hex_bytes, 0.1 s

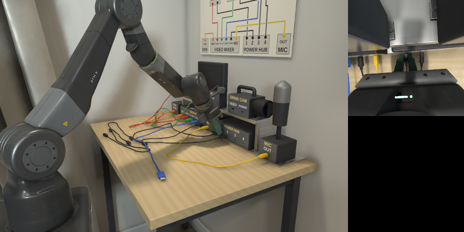R 166 339 969, 42 88 21, 45 0 -89, 11. Base. Camera 375, -1 27 96, 100 3 0

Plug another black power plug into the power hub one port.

800801800819801809CD4800800800
